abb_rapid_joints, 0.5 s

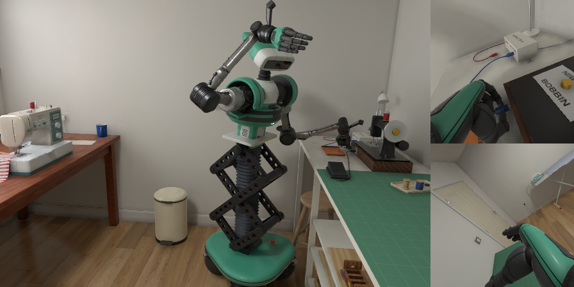R joints 38 91 28 120 63 -86 127, 425 -421 621, 94 27 -20, 26 -96 -9, 96, tips 15 -12 123, 21 106 124, 4 106 125, -13 107 122, -28 104 102. L joints 3 17 23 110 -23 -102 101, 363 542 14, 28 18 -94, 53 -85 0, 1, tips 16 -34 106, 19 -56 108, 7 -45 62, -10 -44 55, -22 -42 51. Torso joints 253. Base. Camera 885 -1579 555, -57 78 -25, 81 59 1
T_ROB_R: MoveAbsJ [37.8,90.8,27.5,120.2,63.1,-86.1,127.2], vmax, fine, tool0;
T_ROB_R: g_MoveTo 96.0;
T_ROB_R: Set_thumb [15.0,-12.0,123.1];
T_ROB_R: Set_index [21.1,105.6,124.2];
T_ROB_R: Set_middle [4.0,106.3,125.3];
T_ROB_R: Set_ring [-12.5,106.7,121.6];
T_ROB_R: Set_little [-28.1,104.4,102.2];
T_ROB_L: MoveAbsJ [2.7,17.3,22.7,110.0,-23.3,-102.0,100.7], vmax, fine, tool0;
T_ROB_L: g_MoveTo 1.5;
T_ROB_L: Set_thumb [16.3,-34.4,106.0];
T_ROB_L: Set_index [18.8,-56.4,107.7];
T_ROB_L: Set_middle [6.6,-45.3,62.5];
T_ROB_L: Set_ring [-9.9,-43.7,55.3];
T_ROB_L: Set_little [-22.3,-42.4,50.7];
Set_torso [253.5];
Set_base [0.0,0.0,0.0];

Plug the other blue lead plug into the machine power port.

T_ROB_R: MoveAbsJ [37.5,91.4,27.2,120.0,63.3,-85.4,127.6], vmax, fine, tool0;
T_ROB_L: MoveAbsJ [5.4,17.9,21.6,106.9,-23.7,-101.6,100.9], vmax, fine, tool0;
T_ROB_L: g_MoveTo 0.0;
T_ROB_L: Set_thumb [20.3,-53.4,95.0];
T_ROB_L: Set_index [23.0,-37.4,93.7];
T_ROB_L: Set_middle [6.6,-45.3,61.9];
T_ROB_L: Set_ring [-10.0,-43.5,55.4];
T_ROB_L: Set_little [-21.9,-42.3,50.9];
Set_base [-0.1,-0.1,0.0];
